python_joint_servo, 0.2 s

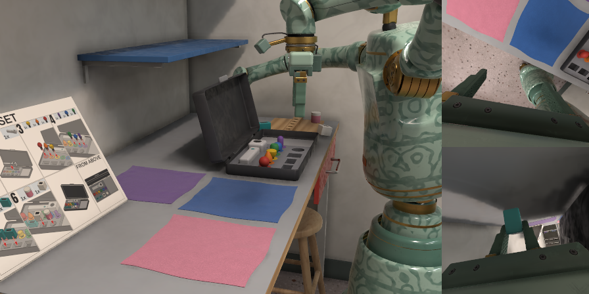R joints 98 55 -109 45 -39 77 -118, 650 -420 83, 40 70 -59, -87 49 -1, 28. L joints 18 129 4 121 156 -93 54, 383 376 267, 0 0 -100, 0 -100 0, 110. Torso joints 221. Base. Camera 438 1433 469, 11 -96 -27, -99 -11 -1
right.servo_j([1.718, 0.959, -1.911, 0.783, -0.678, 1.347, -2.060])
right.gripper.move(0.028)
left.servo_j([0.313, 2.253, 0.068, 2.109, 2.726, -1.623, 0.947])
left.gripper.move(0.110)
torso.move(0.221)
base.move(0.000, 0.000, 0.000)

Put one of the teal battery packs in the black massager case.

right.servo_j([1.741, 1.016, -1.924, 0.751, -0.743, 1.509, -2.178])
right.gripper.move(0.021)
left.servo_j([0.315, 2.253, 0.067, 2.110, 2.725, -1.624, 0.947])
